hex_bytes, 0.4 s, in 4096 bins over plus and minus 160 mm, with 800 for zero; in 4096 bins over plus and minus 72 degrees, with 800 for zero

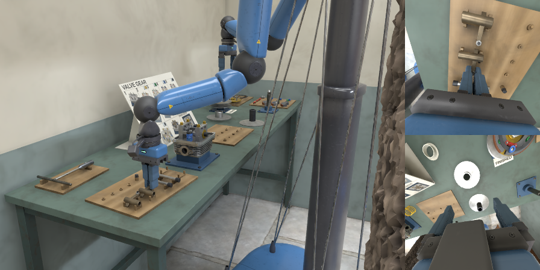R 127 219 1828, 0 100 0, 60 0 80, 94. L -153 446 958, 0 100 0, -86 0 51, 9. Base. Camera 484, 0 30 95, 100 0 0

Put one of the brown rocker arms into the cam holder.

80080080080080080000075B85B5557FE8037F1FF8800800800
